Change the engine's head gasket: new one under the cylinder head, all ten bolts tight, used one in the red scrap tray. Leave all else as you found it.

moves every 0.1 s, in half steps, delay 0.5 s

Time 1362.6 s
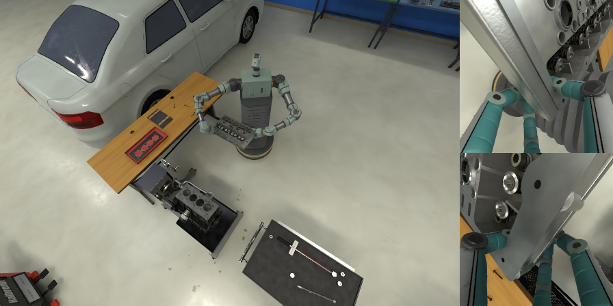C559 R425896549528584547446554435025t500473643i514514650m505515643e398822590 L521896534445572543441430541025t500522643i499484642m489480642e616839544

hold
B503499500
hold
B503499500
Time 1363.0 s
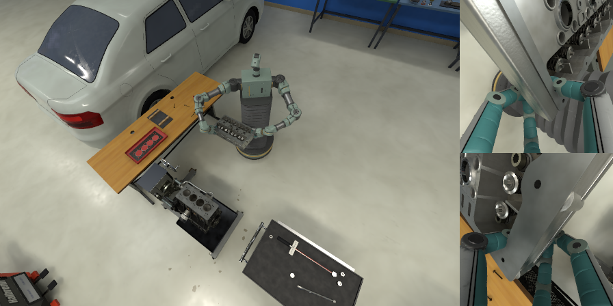C559 R425896549528584547446554435025t500473643i514514650m505515643e398822590 L521896534445572543441430541025t500522643i499484642m489480642e616839544

B503499500
B504499500
B504499501
B504498500
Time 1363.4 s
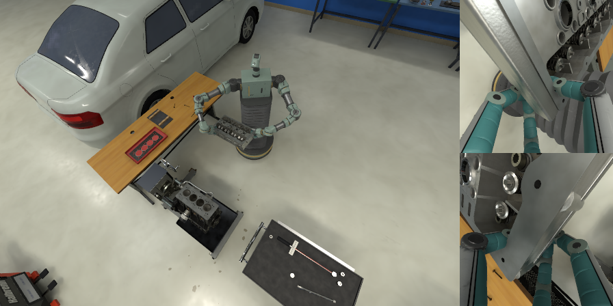C559 R424896548528584547446554436025t500473643i514514650m505515643e398822589 L521896533445572543441430541025t500522643i499484642m489480642e615839543

B504498500
B504498500
B505499501
B505498500
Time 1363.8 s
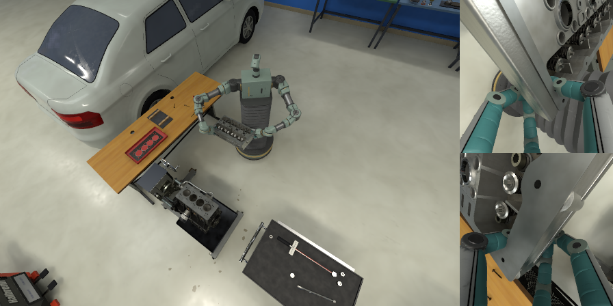C559 R424896547528584547446554435025t500473643i514514650m505515643e397822588 L520896532445572543441430541025t500522643i499484642m489480642e615839542

B505498500
B505498500
B505498500
B505498500
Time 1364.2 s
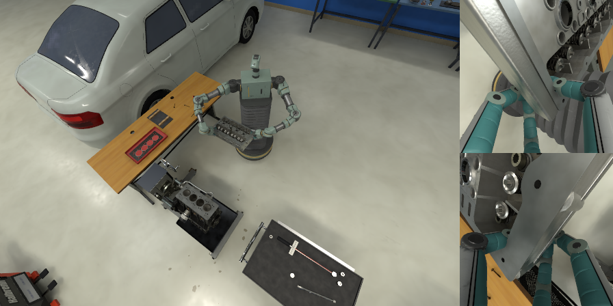C559 R423896545528584547446554435025t500473643i514514650m505515643e397822586 L520896530445572543441430541025t500522643i499484642m489480642e614839541

B506498500
B506498501
B506498500
R502460498 B505498500
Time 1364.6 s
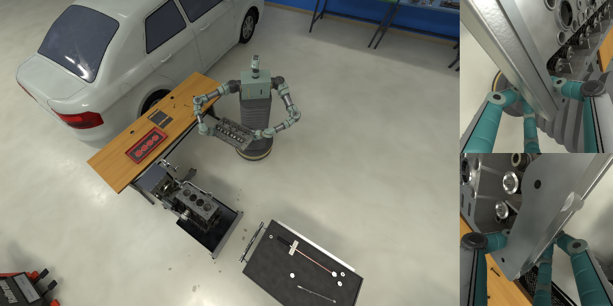C559 R422896543528584547446554435025t500473643i514514650m505515643e396822584 L519896528445572543441430541025t500522643i499484642m489480642e613839538

B506498500
B505497501
B505498500
B505498500
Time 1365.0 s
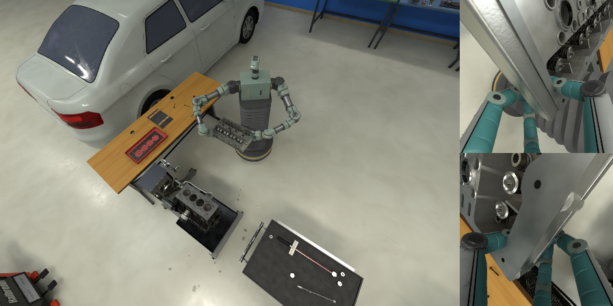C559 R422896541528584547446554435025t500473643i514514650m505515643e395822582 L518896526445572543441430541025t500522643i499484642m489480642e613839537

B506498500
B505498500
B505498500
B505498500
